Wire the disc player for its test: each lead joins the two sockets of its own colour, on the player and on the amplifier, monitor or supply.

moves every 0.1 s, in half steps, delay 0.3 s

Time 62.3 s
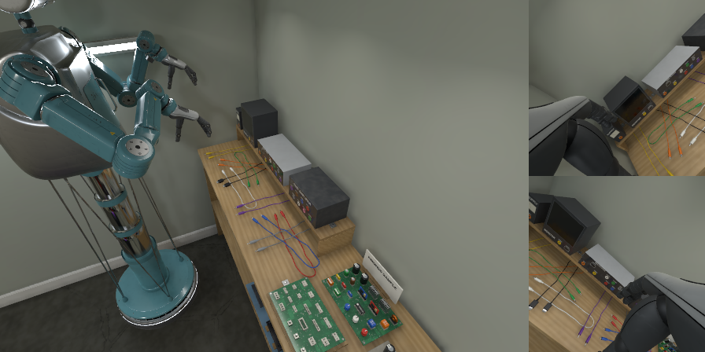C539 R423635482500600500594500534096t515488623i521606624m504606625e405604402 L398614566500600500406500466096t515512623i521394624m504394625e332622564

hold
B503496501
B511486505
B520473509
B528463512
B532459513
B531460513
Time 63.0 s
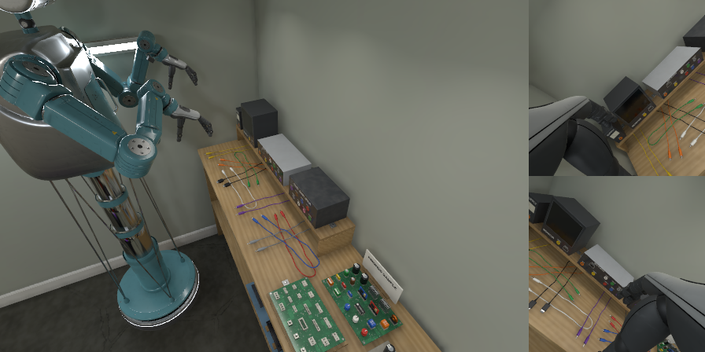C539 R426634481500600500594500535096t515488623i521606624m504606625e408604401 L400614565500600500406500465096t515512623i521394624m504394625e334622562

B526466511
B517477508
B507491503
hold
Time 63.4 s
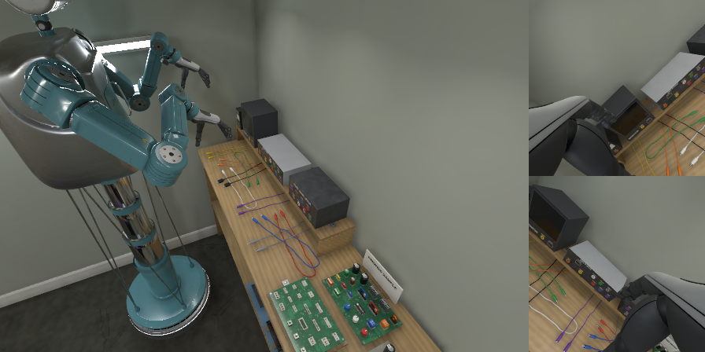C539 R446635473500600500592500538096t515488623i521606624m504606625e429604393 L417614555500600500408500461096t515512623i521394624m504394625e348622551

hold
hold
hold
hold
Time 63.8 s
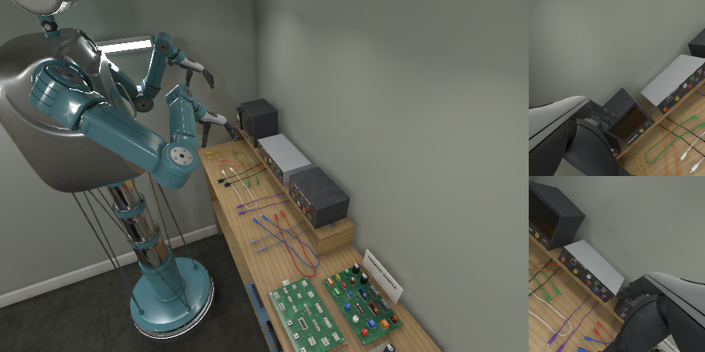C539 R449635471500600500592500539096t515488623i521606624m504606625e436604391 L420614553500600500408500460096t515512623i521394624m504394625e354622547

hold
hold
hold
R500506500e496512501 L500506500
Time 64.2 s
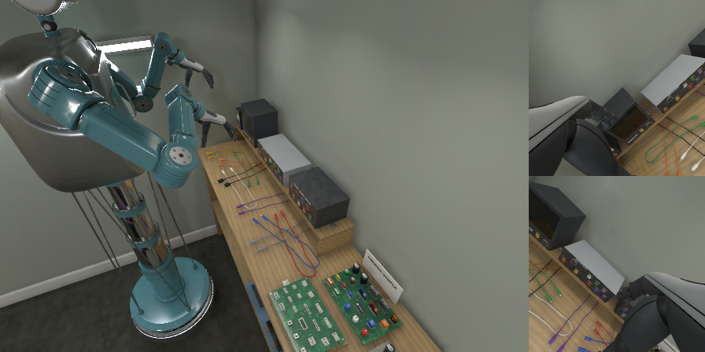C539 R449635471500600500592500539096t515488623i521606624m504606625e436604391 L420614553500600500408500460096t515512623i521394624m504394625e353622548

R503516499e489530503 L503514499e499514502
R500526500e486546504 L500524500e501524504
R499532502e485554506 L500534500e501534504
R499542502e486560504 L500544500e497542503
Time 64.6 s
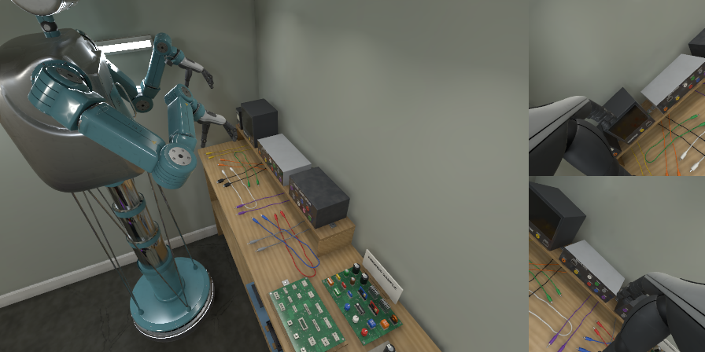C539 R449636472500600500592500539096t515488623i521606624m504606625e435604391 L419615553500600500408500460096t515512623i521394624m504394625e353623548

R500552500e484564503 L500552500e493546502
R501554498e485564501 L500554500e493548502
R500550500e487560502 L500550500e496546501
R500544500e491554503 L500544500e499542502
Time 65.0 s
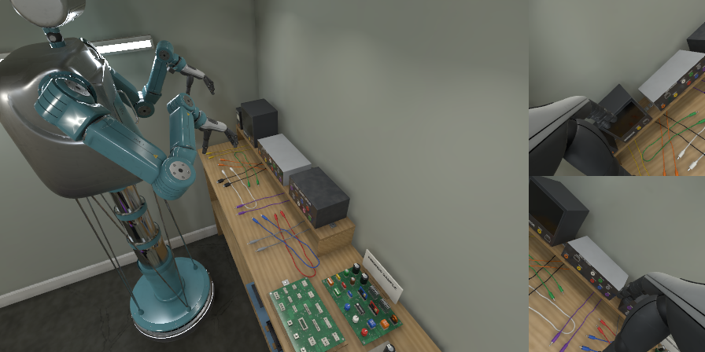C539 R449644472500600500592500539096t515488623i521606624m504606625e432615392 L419623553500600500408500460096t515512623i521394624m504394625e353629548

R500540500e494552504 L500540500e501540504
R500542500e494552504 L500542500e500542506
R500544500e494554504 L500544500e500542506
R500546500e492554504 L500546500e500542506
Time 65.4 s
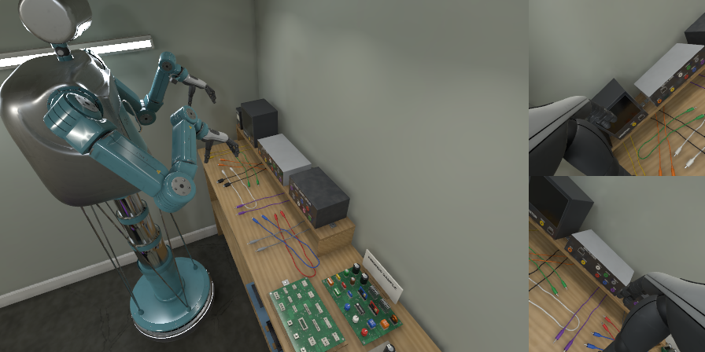C539 R449654472500600500592500539096t515488623i521606624m504606625e430628392 L419633553500600500408500460096t515512623i521394624m504394625e352639548

R500542500e494552504 L500542500e501542509
R500542500e494554504 L501542503e501540509
R500546500e494554504 L501544503e499542508
R500546500e494554504 L500546500e499542508
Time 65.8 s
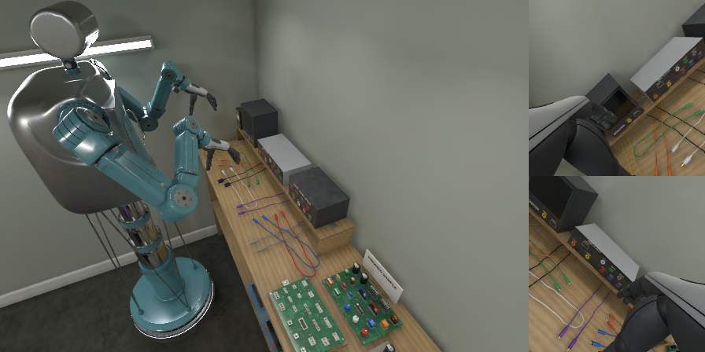C539 R449663472500600500592500539096t515488623i521606624m504606625e428639393 L419643553500600500408500460096t515512623i521394624m504394625e351648550

R500544500e494554504 L501544498e499542508
R500542500e494554506 L500542500e501540511
R500542500e494554506 L500542500e501540511
R500544500e494554506 L500544500e501540511
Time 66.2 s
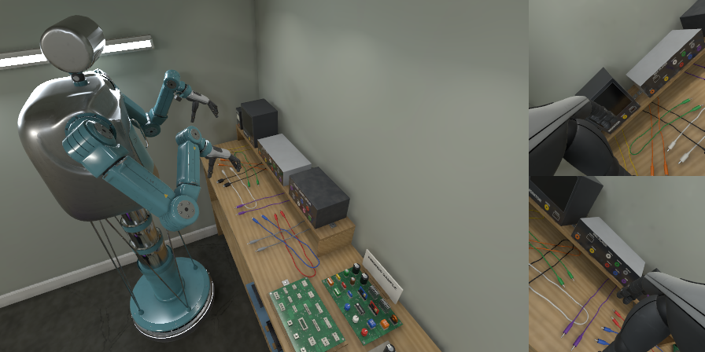C539 R449673472500600500592500539096t515488623i521606624m504606625e427650394 L419652553500600500408500460096t515512623i521394624m504394625e351657551

R500544500e494554506 L500544500e499542510
R500544500e494556506 L500544500e498540512
R500544500e491556508 L500544500e498540512
R500540500e491556510 L500540500e502538513
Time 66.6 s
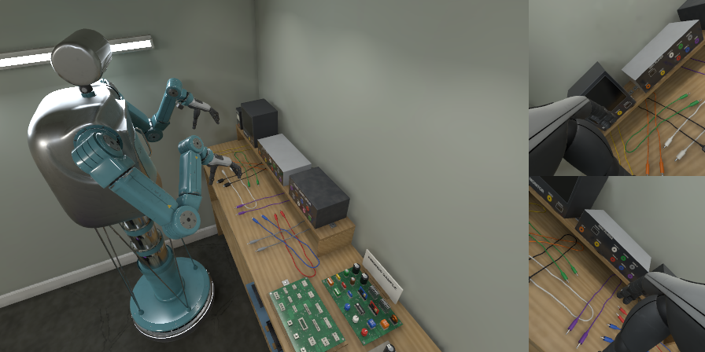C539 R449682472500600500592500539096t515488623i521606624m504606625e426662395 L420661553500600500408500460096t515512623i521394624m504394625e351666554

R500532500e493554515 L498532499e508536513
R500522500e493546515 L498522499e511528512
Re490530511 Le506514506
hold
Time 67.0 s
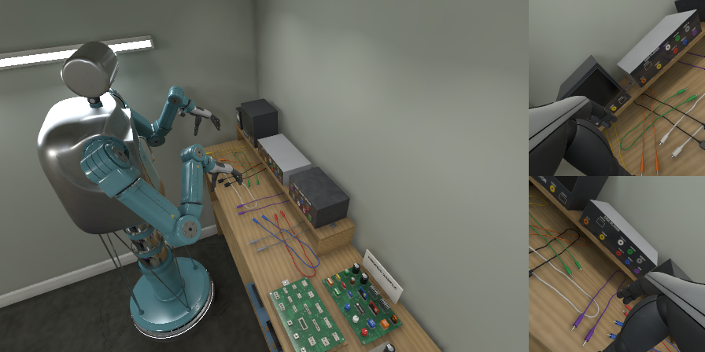C539 R449690472500600500592500539096t515488623i521606624m504606625e424674396 L420670553500600500408500460096t515512623i521394624m504394625e351674556

hold
hold
hold
hold
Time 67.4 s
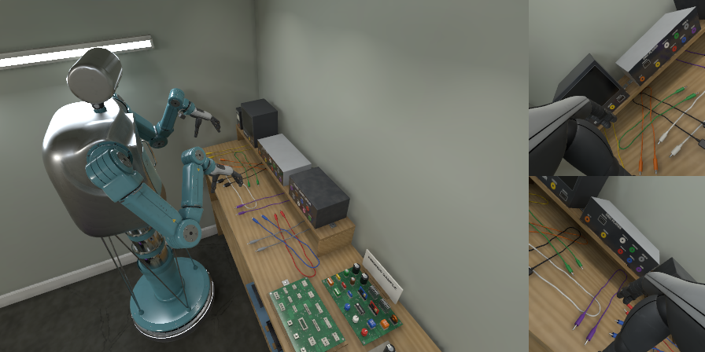C539 R449692472500600500592500539096t515488623i521606624m504606625e423680398 L419671553500600500408500460096t515512623i521394624m504394625e353678558

L500502500
hold
L500504500
L500506500
Re503510505 L500508500e501508504
L500510500e503512505
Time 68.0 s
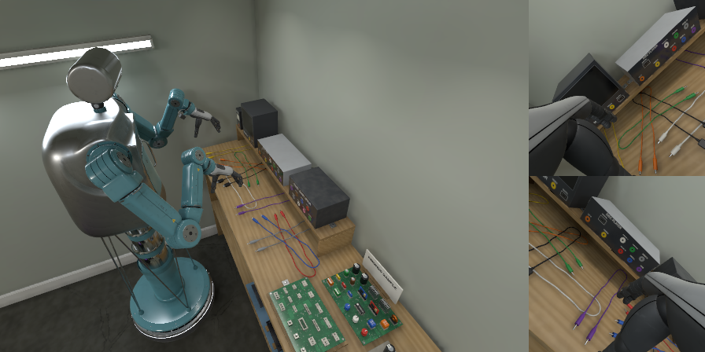C539 R449692472500600500592500539096t515488623i521606624m504606625e423680398 L419672553500600500408500460096t515512623i521394624m504394625e352678558

L500512500e503514503
L502512501e501512503
Re508512509 L500514500e501514504
Re510512509 L500516500e501514504
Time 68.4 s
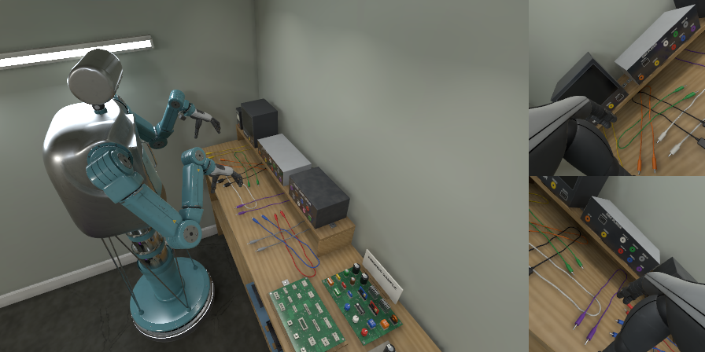C539 R449692471500600500592500539096t515488623i521606624m504606625e423682399 L419673553500600500408500460096t515512623i521394624m504394625e352679558

Re509514511 L500518500e501516504
Re509514511 L500518500e500516506
Re511516512 L500518500e500516506
Re513514513 L500518500e500518506
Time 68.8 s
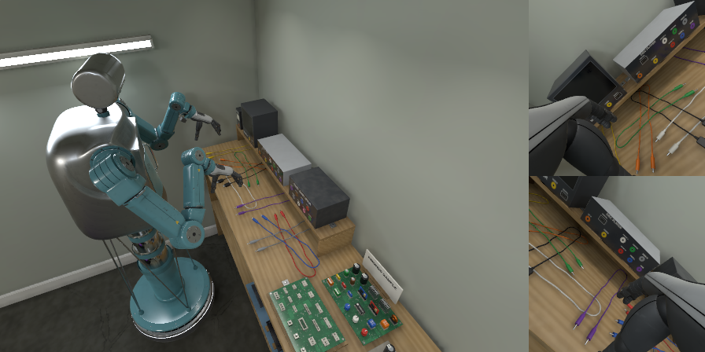C539 R449692472500600500592500539096t515488623i521606624m504606625e425684401 L419676553500600500408500460096t515512623i521394624m504394625e352682559

R499498502e533498502 L500520500e501518504
Re559474486 L500520500e500518506
R501500498e568464480 L500520500e500518506
Re560466484 L500518500e502518507
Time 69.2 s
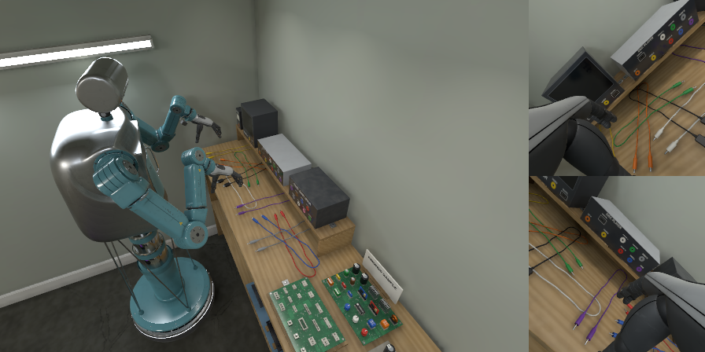C539 R449692471500600500592500539096t515488623i521606624m504606625e427687403 L419680553500600500408500460096t515512623i521394624m504394625e352686560

Re549472491 L500518500e502516507
Re542474495 L500518500e500516506
Re535478497 L500518500e501516504
Re528482499 L500516500e501514504
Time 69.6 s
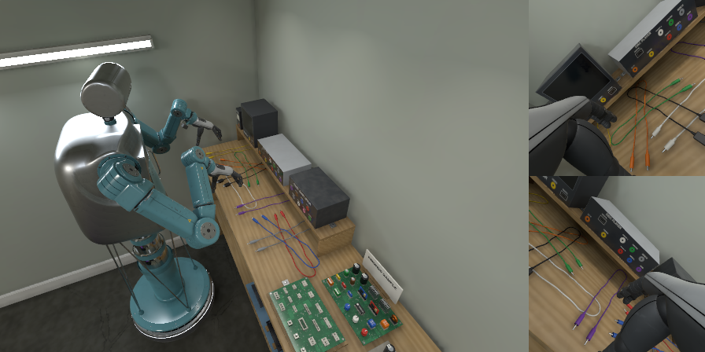C539 R449692471500600500592500539096t515488623i521606624m504606625e439681400 L419684553500600500408500460096t515512623i521394624m504394625e352690561

Re523486499 L500514500e501512504
R500502500e519488500 L500512500e501510504
Re516490501 L500512500e501510504
L500510500e499508504
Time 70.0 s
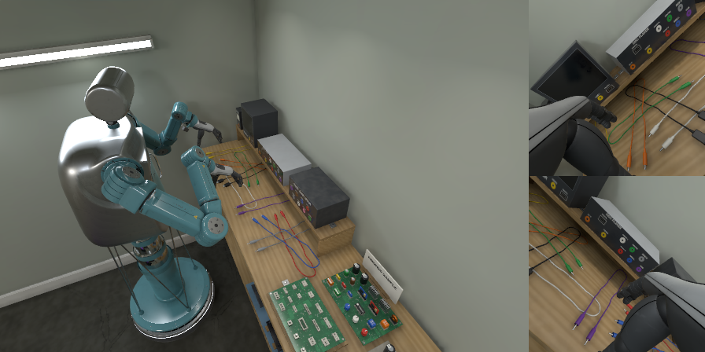C539 R449692472500600500592500539096t515488623i521606624m504606625e447677400 L419688553500600500408500460096t515512623i521394624m504394625e352693562

Re510494501 L500506500e499506502
L500504500e499504502
hold
L500502500
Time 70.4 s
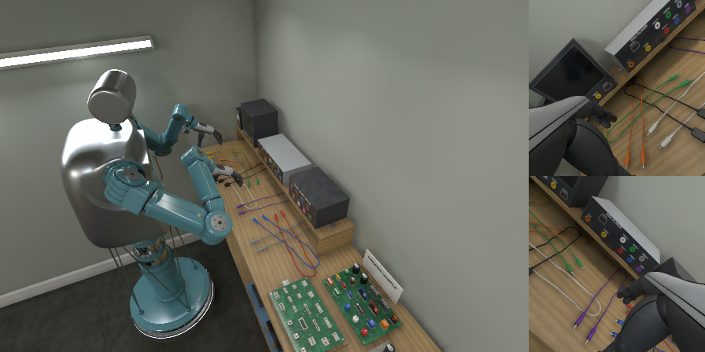C539 R449692471500600500592500539096t515488623i521606624m504606625e450675400 L419690553500600500408500460096t515512623i521394624m504394625e352695563

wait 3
Ri498500500m500487500
Ri496500500m500461491
Ri495500500m501443468
Rm502452453
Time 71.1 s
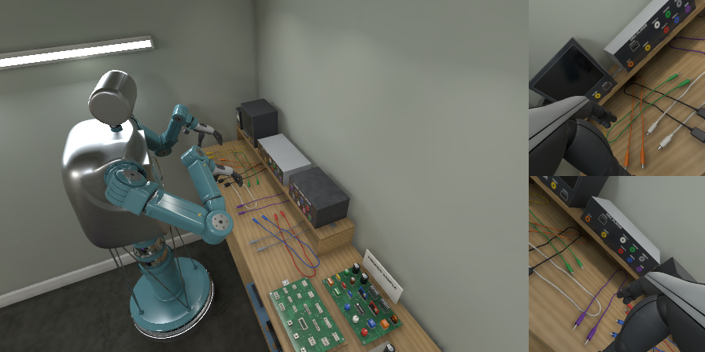C539 R449692472500600500592500539096t515488623i521606624m504606625e451674400 L419691553500600500408500460096t515512623i521394624m504394625e352695564

Ri498500500m502475459
hold
hold
Rm500500498
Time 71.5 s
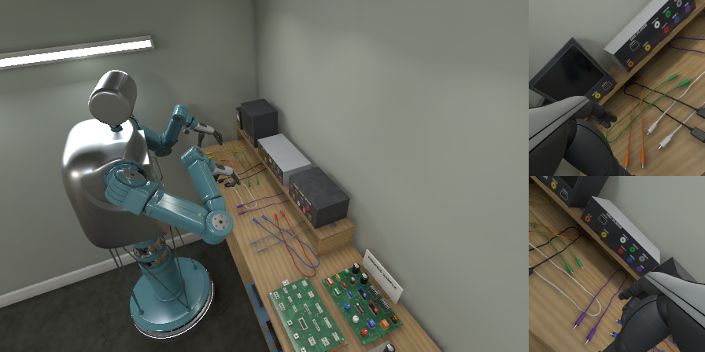C539 R449692472500600500592500539074t515488623i517605624m505550597e451674400 L419691553500600500408500460096t515512623i521394624m504394625e352695564

R501502503t500504501i499496501
R504506506t500510501i499490501e505492497
R510512509t500511501i500489501e508486496
R514514509t500512500i500487497e508486494
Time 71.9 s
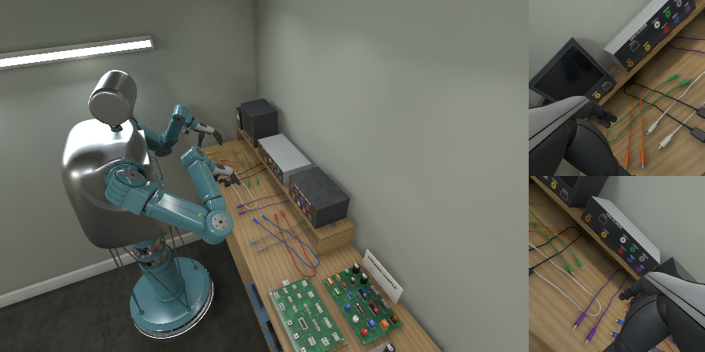C539 R449692472500600500592500539071t515488623i516605624m506543575e451674400 L419691553500600500408500460096t515512623i521394624m504394625e352695564

R518516510t500511495i500487490e504492493
R522518511502500501500t500512488i501486483e501498492
R525518508504500501500t500512483i501489485
R528520505506500502500t500509486i501491491
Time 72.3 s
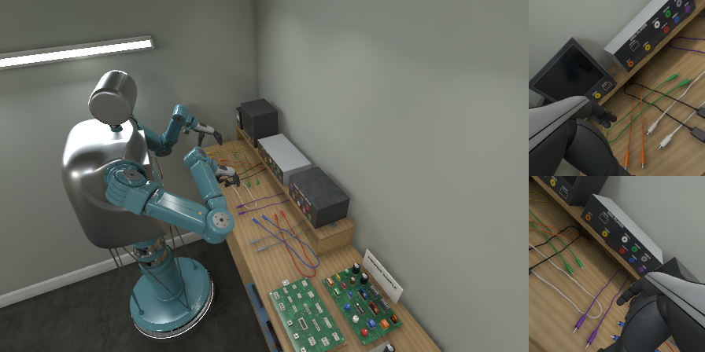C539 R451695473500600500592500539050t515501624i515590624m506543575e452672399 L419691553500600500408500460096t515512623i521394624m504394625e352695564

R534520500506500502500t501511492i501490498
R537520497506500502500t501511497i501488500
R540518492508500502500t502511499i501493500
R545518490510502503500t501509500i501495500
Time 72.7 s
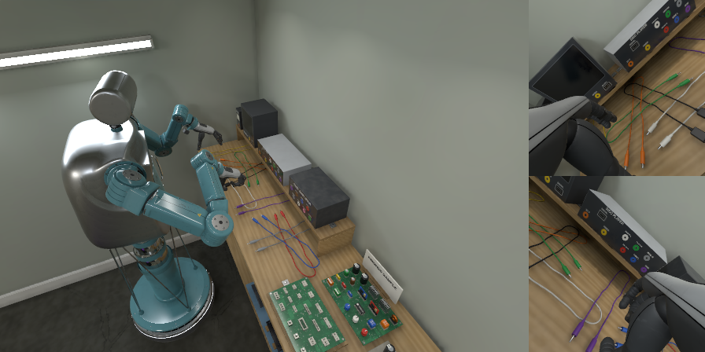C539 R457699475499600503592500539028t516516608i516574607m506543575e452672397 L419691553500600500408500460096t515512623i521394624m504394625e352695564

R547520484510502503500
R550518481508500502500t499497500i500497499
R554518478508500502500t500503497i502489495m500500498
R554518476509500505500t500499500i500499500m500500499
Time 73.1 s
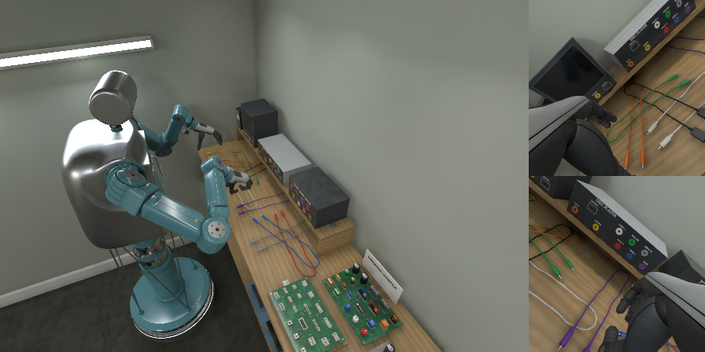C539 R465703474497600508592500539011t517528607i518565608m506543575e450673390 L419691553500600500408500460096t515512623i521394624m504394625e352695564

R555518474511500506500t501503500
R555520474511500504500t500500501m500500501
R554522476510502503500t500501500
R552522477510502503500
